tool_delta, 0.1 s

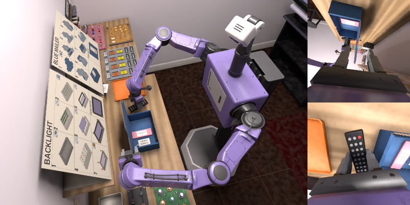R -166 1112 769, -1 100 0, 52 0 -86, 41. L -167 933 381, -17 64 75, -97 0 -22, 50. Base. Camera 1184, -5 82 57, 100 6 0

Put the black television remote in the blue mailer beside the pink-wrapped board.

R492520462500500514487 L500500500 B500500500
